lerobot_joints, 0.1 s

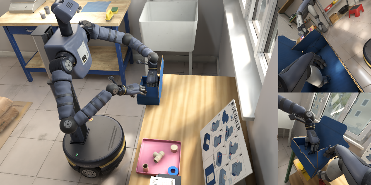R joints 17 51 -32 129 41 -48 31, 468 -124 885, 19 37 -91, 85 41 34, 54, tips 16 15 125, 20 83 125, 4 85 125, -12 88 122, -26 86 110. L joints 58 26 -70 80 89 -62 -49, 530 21 798, 1 -2 -100, 3 100 -2, 30, tips 15 -24 125, 21 -69 125, 4 -70 125, -12 -70 122, -27 -72 109. Torso joints 657. Base. Camera 742 -1330 1961, -16 74 -65, 99 14 -9
{"right_j1.pos": 16.5, "right_j2.pos": 51.0, "right_j3.pos": -32.3, "right_j4.pos": 128.8, "right_j5.pos": 40.7, "right_j6.pos": -47.6, "right_j7.pos": 30.9, "right_grip.pos": 56, "right_thumb_x.pos": 15.5, "right_thumb_y.pos": 15.5, "right_thumb_z.pos": 124.6, "right_index_x.pos": 20.1, "right_index_y.pos": 82.9, "right_index_z.pos": 125.4, "right_middle_x.pos": 4.0, "right_middle_y.pos": 85.4, "right_middle_z.pos": 125.2, "right_ring_x.pos": -12.3, "right_ring_y.pos": 87.9, "right_ring_z.pos": 121.6, "right_little_x.pos": -26.3, "right_little_y.pos": 85.9, "right_little_z.pos": 110.0, "left_j1.pos": 58.3, "left_j2.pos": 26.0, "left_j3.pos": -70.2, "left_j4.pos": 80.4, "left_j5.pos": 89.0, "left_j6.pos": -62.1, "left_j7.pos": -49.2, "left_grip.pos": 31, "left_thumb_x.pos": 14.5, "left_thumb_y.pos": -24.4, "left_thumb_z.pos": 124.8, "left_index_x.pos": 20.9, "left_index_y.pos": -69.3, "left_index_z.pos": 125.2, "left_middle_x.pos": 4.2, "left_middle_y.pos": -69.6, "left_middle_z.pos": 125.5, "left_ring_x.pos": -12.4, "left_ring_y.pos": -69.8, "left_ring_z.pos": 121.5, "left_little_x.pos": -27.2, "left_little_y.pos": -72.0, "left_little_z.pos": 109.0, "t1.pos": 657.2, "forward.pos": 0.0, "left.pos": 0.0, "turn_left.pos": 0.0}

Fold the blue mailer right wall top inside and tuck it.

{"right_j1.pos": 24.3, "right_j2.pos": 51.5, "right_j3.pos": -38.1, "right_j4.pos": 124.4, "right_j5.pos": 50.7, "right_j6.pos": -47.2, "right_j7.pos": 19.6, "right_grip.pos": 69, "right_thumb_x.pos": 15.0, "right_thumb_y.pos": 6.3, "right_thumb_z.pos": 124.5, "right_index_x.pos": 21.4, "right_index_y.pos": 87.6, "right_index_z.pos": 125.5, "right_middle_x.pos": 4.0, "right_middle_y.pos": 87.0, "right_middle_z.pos": 125.2, "right_ring_x.pos": -12.3, "right_ring_y.pos": 87.7, "right_ring_z.pos": 121.6, "right_little_x.pos": -27.1, "right_little_y.pos": 89.4, "right_little_z.pos": 108.8, "left_j1.pos": 57.6, "left_j2.pos": 25.9, "left_j3.pos": -70.1, "left_j4.pos": 79.3, "left_j5.pos": 89.5, "left_j6.pos": -61.8, "left_j7.pos": -50.6, "left_grip.pos": 30, "left_thumb_x.pos": 13.3, "left_thumb_y.pos": -25.6, "left_thumb_z.pos": 124.8, "left_index_x.pos": 21.1, "left_index_y.pos": -69.9, "left_index_z.pos": 125.2, "left_middle_x.pos": 4.2, "left_middle_y.pos": -69.5, "left_middle_z.pos": 125.5, "left_ring_x.pos": -12.4, "left_ring_y.pos": -70.5, "left_ring_z.pos": 121.5, "left_little_x.pos": -27.2, "left_little_y.pos": -72.2, "left_little_z.pos": 109.0, "t1.pos": 656.6, "forward.pos": -0.1, "left.pos": 0.0, "turn_left.pos": 0.0}
